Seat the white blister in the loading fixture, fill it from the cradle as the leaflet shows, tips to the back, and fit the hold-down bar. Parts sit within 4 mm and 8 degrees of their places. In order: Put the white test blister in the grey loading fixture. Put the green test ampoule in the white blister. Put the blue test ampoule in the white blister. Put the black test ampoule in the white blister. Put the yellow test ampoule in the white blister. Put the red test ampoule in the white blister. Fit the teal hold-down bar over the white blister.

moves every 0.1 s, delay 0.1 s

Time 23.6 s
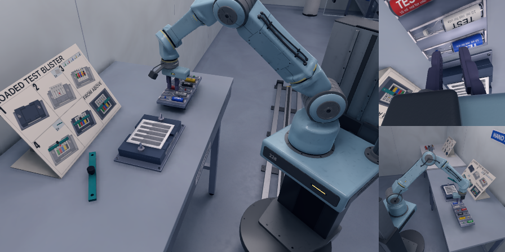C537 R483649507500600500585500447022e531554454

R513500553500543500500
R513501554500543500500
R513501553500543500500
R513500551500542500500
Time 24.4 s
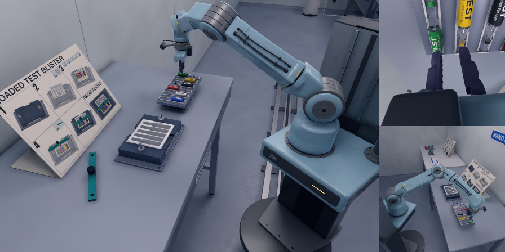C537 R494649550500600499479499402022e523573476

R502502509501507500500
hold
hold
hold
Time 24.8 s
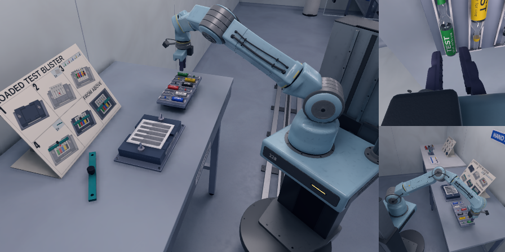C537 R494650553500600500469500405022e523576479

R502506499
R504512498
R503516499
R501515499
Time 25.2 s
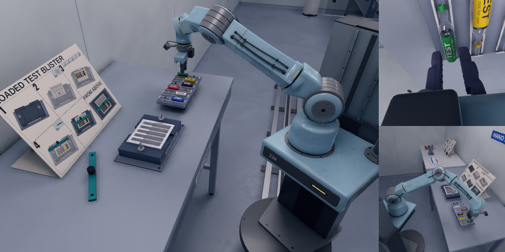C537 R495653552500600500470500405022e522577479

R500512500
R500507499
R500503499
R499501498
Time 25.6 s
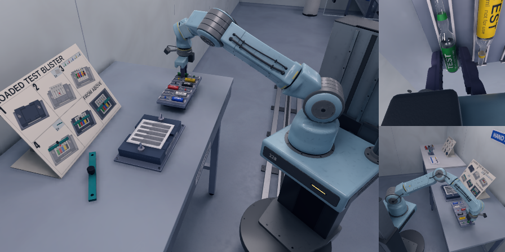C537 R496658552500600500470500405022e521579479

hold
R500500499500500500490
hold
hold
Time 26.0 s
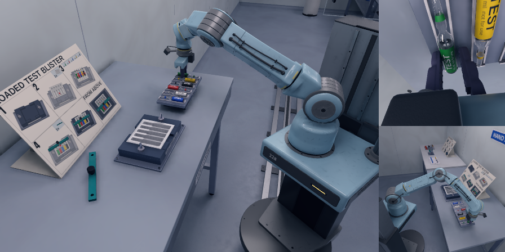C537 R496658552500600500470500405020e521579479

hold
hold
R500500500500500500495
hold
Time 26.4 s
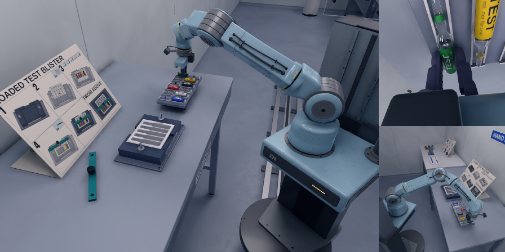C537 R496658552500600500470500405017e521579479

hold
R500492500
R499483498500498500500
R497476485500488500500
R493476469500477500500
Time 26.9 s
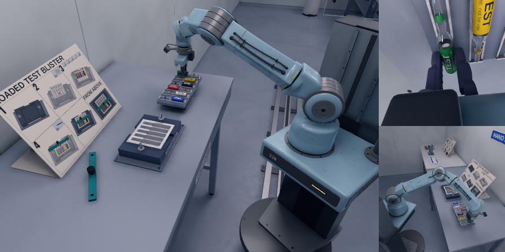C537 R495654551500600500471500404017e522577478

R490483457500468499500
R489494451500463499500
R488500447500461500500
R489500446500460500500
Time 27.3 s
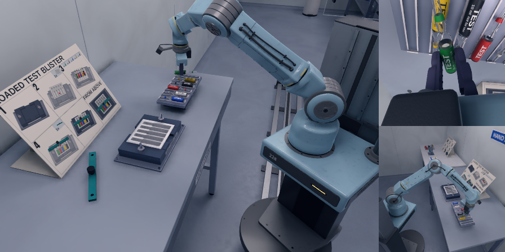C537 R491647534500600500515500401016e525565466

R488499446500459500500
R488500447500460500500
R488500446500460499500
R488500447500460499500
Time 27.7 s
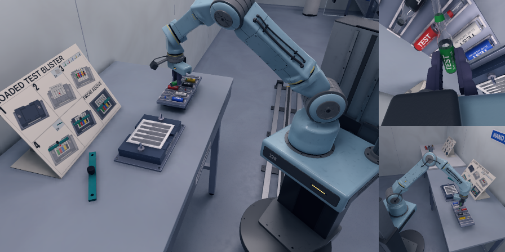C537 R486647511500600500569501428016e530555455

R488500448500461500500
R488500447499461500500
R488499446500460500500
R488500447500460500500
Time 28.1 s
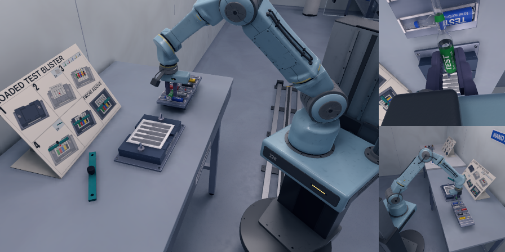C537 R481647488500600500598500481016e534550446

R489500448500461500500
R488500447500461500500
R488499447500461500500
R488499447500460500500
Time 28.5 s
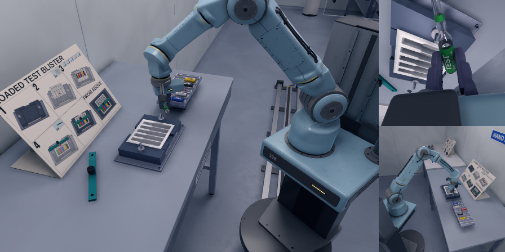C537 R476647464500600500591500541016e537547439

R488501446500460500500
R489504448500461500500e496504491
R490513456500467500500
R493521468500476500500
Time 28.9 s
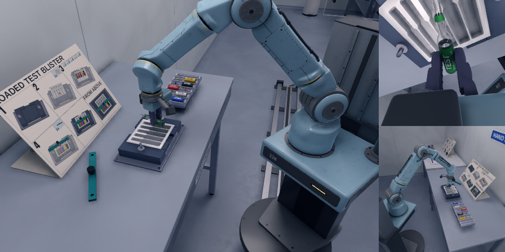C537 R470648441500600500552500586016e536548434

R495522480499486500500
R498516493499495500500
R500508500500499501500
hold
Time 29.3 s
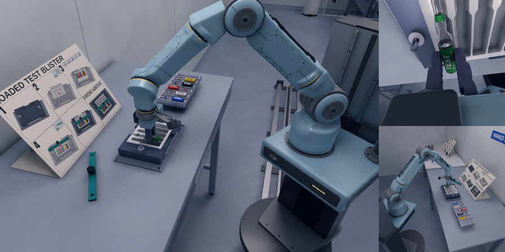C537 R468656432500600500530500595017e531553432

R500500500
hold
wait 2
R499504500500500499500
R498508500
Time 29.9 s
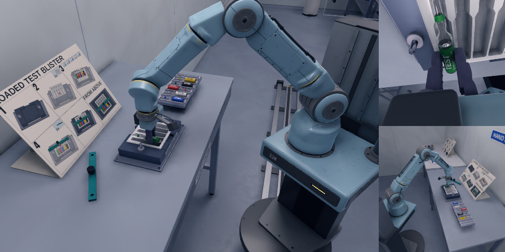C537 R468657432500600500530500595016e531553432

R498509500
R500506500
R500503500
hold
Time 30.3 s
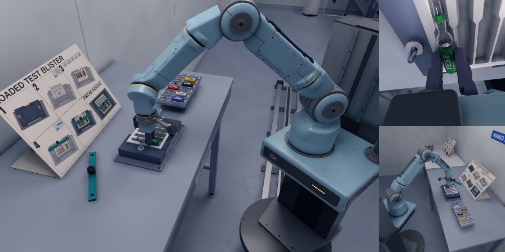C537 R468660432501600500530500595016e529555432

hold
hold
R500500500500500500510
R500500500500500500506
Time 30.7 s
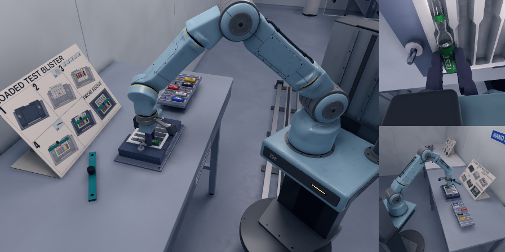C537 R468660432501600500530500595017e529556432

hold
hold
R501496500
R501488501
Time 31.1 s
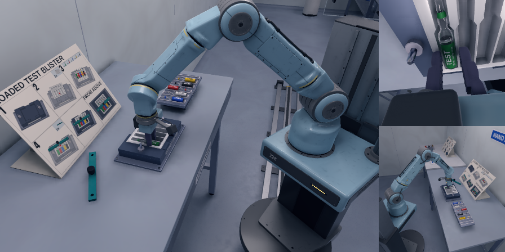C537 R468660432501600500530500595023e529556432

R502479507
R505472519
R510475533
R514486544
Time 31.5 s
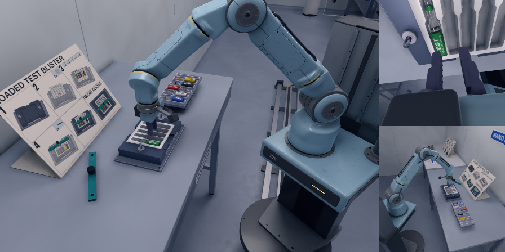C537 R469650438500600500530500595023e533551434

R516497549
R516500551
R516500551
R516500551
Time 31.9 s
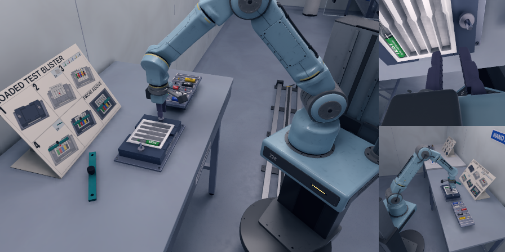C537 R476648459500600500530500595023e538546445

R516500551
R516500551
R515501548
R514503545
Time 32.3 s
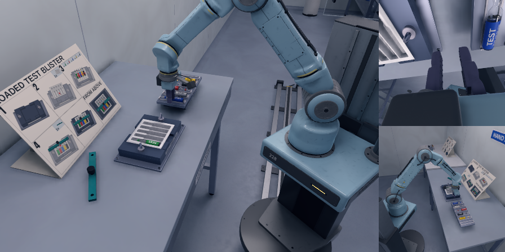C537 R483648481500600500530500595023e541545456

R511506535501501500500
R507509520
R503508508
R501504503
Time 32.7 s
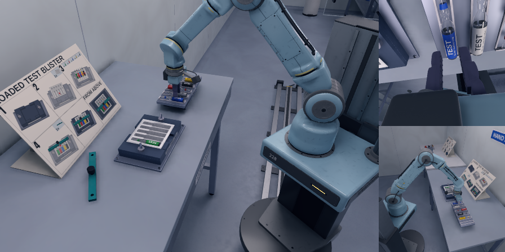C537 R488651494501600500530500595023e542546464

hold
hold
hold
R499507499
R499514498
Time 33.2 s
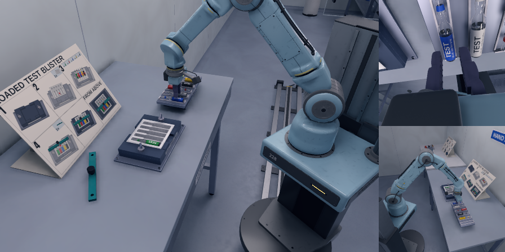C537 R488652494501600500530500595023e541547465

R499514499499499500500
R500509500
R501505502
hold
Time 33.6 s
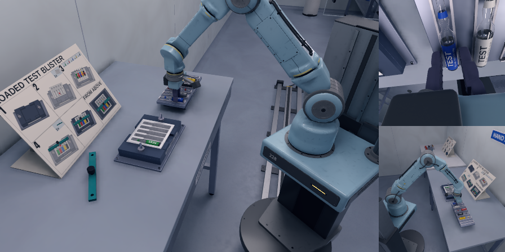C537 R487657494500600500530500596023e539549466

R500500501
R500499501500500500490
hold
hold
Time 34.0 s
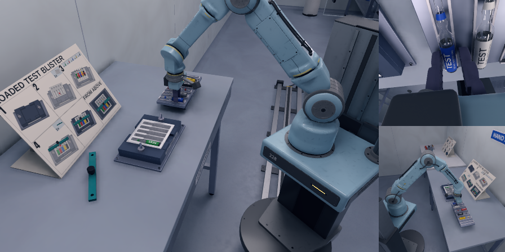C537 R488657494500600499530500596022e539549466

hold
hold
R500500500500500500495
hold
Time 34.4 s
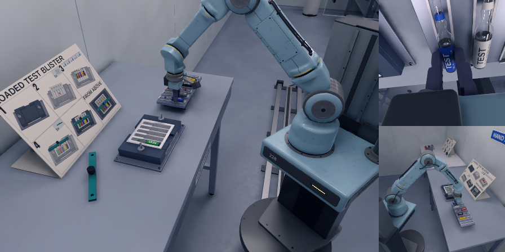C537 R488657495500600499530500596017e539549466

hold
R500492500
R499483497
R495477483
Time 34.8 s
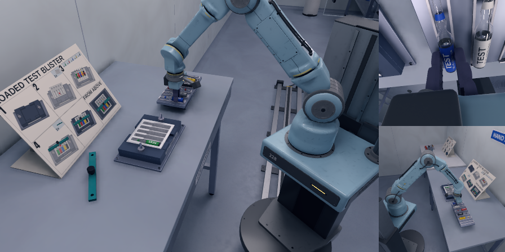C537 R487656495500600499530500595017e540549466

R490477468
R486485455
R484494449
R483500447
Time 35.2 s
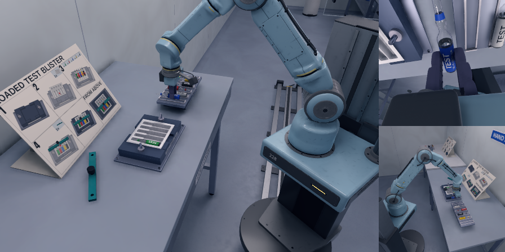C537 R484647482500600500530500596017e542544458

R483500447
R483500446
R483503448
R486513455
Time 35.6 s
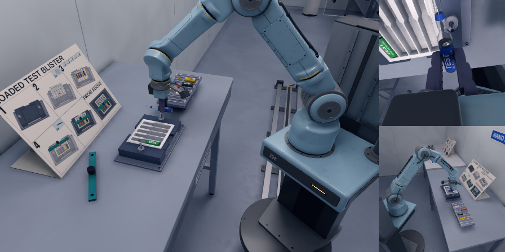C537 R476647459500600500530500595017e539545446

R489521466
R493522481500501501500
R498517493
R500508499
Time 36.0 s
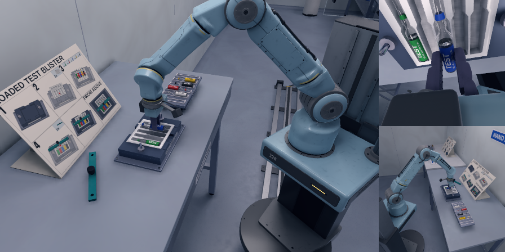C537 R471655444500600500530500595017e533551438

R500502500
hold
hold
R500505500501499499500
R500509500
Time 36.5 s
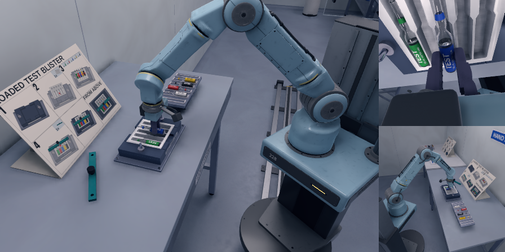C537 R471657444500600500530500595017e532551437

R500509500
R501505501
hold
R500501500
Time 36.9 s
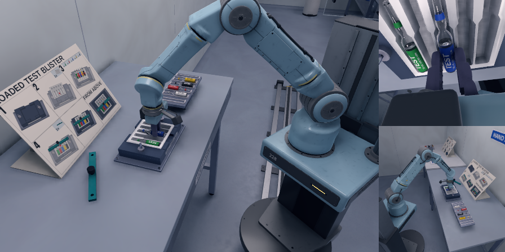C537 R471660444501600501530499596017e531553437

hold
hold
R499500500500500500510
R500500500500500500506
R500500500
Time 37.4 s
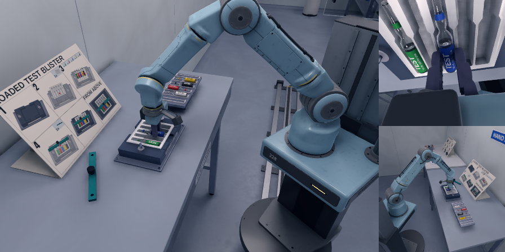C537 R471660444501600501530499595018e531553437

hold
R500499500
R500493500
R501485502
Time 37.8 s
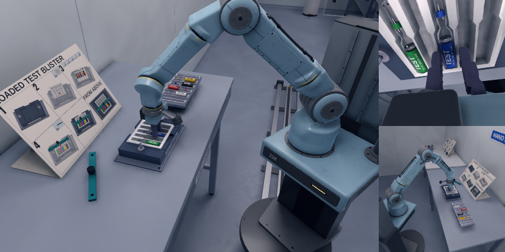C537 R471660444501600501530499596023e531553437

R504476511
R507472523
R511479536
R514491545
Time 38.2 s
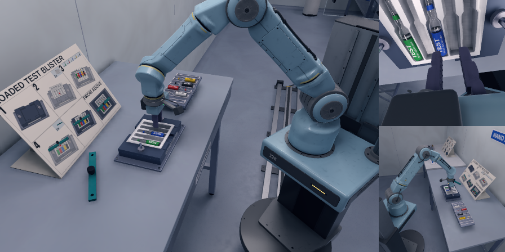C537 R473651449500600501530499596023e536548439

R515498549
R516499550
R515500549
R515501550
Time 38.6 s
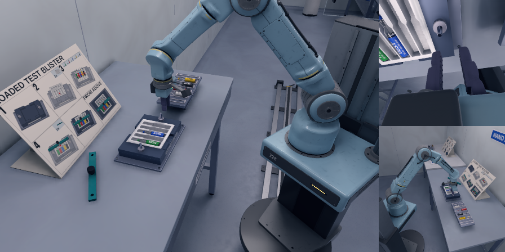C537 R479648469500600501530499596023e540545450

R516500550e508499530
R516500549
R515500549
R515500548
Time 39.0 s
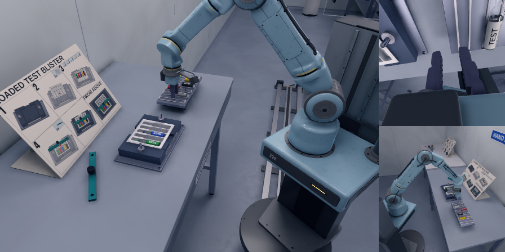C537 R486648491500600501530499596023e543545463

R516500549
R516500549
R514502545
R511504538500500501500
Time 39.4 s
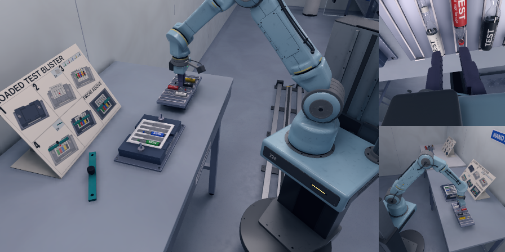C537 R493649512501600500530499596023e545547474

R508507525
R504508513
R501506504
hold
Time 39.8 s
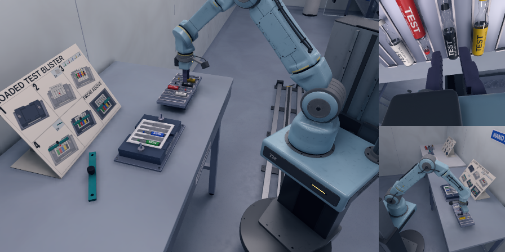C537 R497651523500600500529500596023e546550481

hold
hold
R500507500
R501514500500501499500
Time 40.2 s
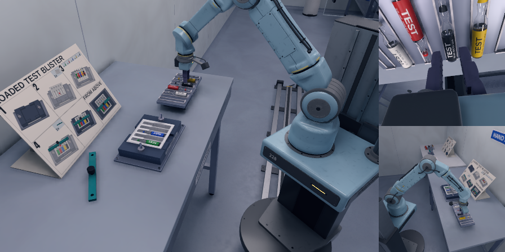C537 R497652524500600500530500596023e546550481

R501515500
R501510500
R501505501
R500502502
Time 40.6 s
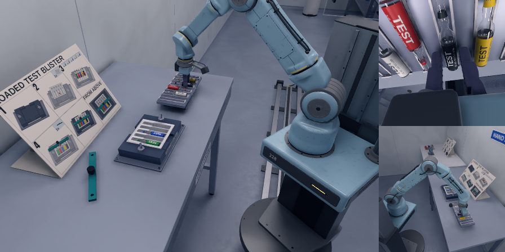C537 R497657524501600500530500595023e543553483

R500500502
hold
hold
R500500500500500500490
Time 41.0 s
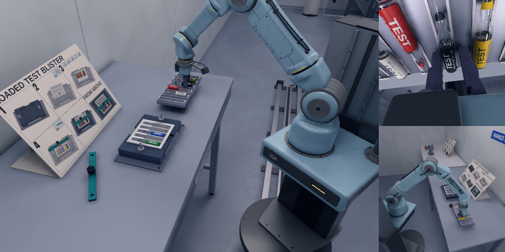C537 R497657525501600500530500595023e543553483

hold
hold
hold
hold
